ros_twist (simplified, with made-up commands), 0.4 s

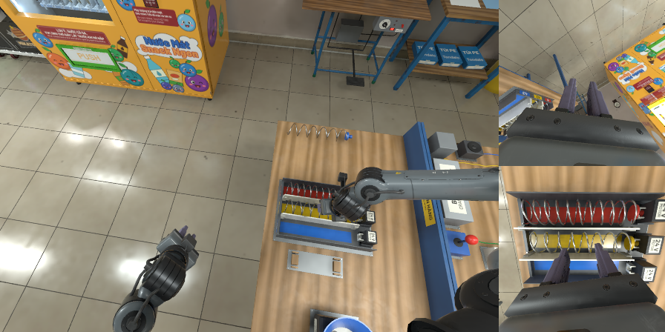R 289 -390 123, 19 -15 -97, -46 -88 5, 48. L 418 66 220, 52 -25 -82, 85 25 46, 24. Base. Camera 215 -31 939, 39 -22 -90, -49 -87 0

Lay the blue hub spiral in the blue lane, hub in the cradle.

right_twist: {linear: {x: 0.000, y: 0.001, z: 0.007}, angular: {x: 0.00, y: 0.00, z: 0.00}}
right_gripper: {position: 0.048}
left_twist: {linear: {x: 0.000, y: 0.000, z: 0.000}, angular: {x: 0.00, y: 0.00, z: 0.00}}
left_gripper: {position: 0.024}
cmd_vel: {linear: {x: 0.000, y: 0.000}, angular: {z: 0.000}}
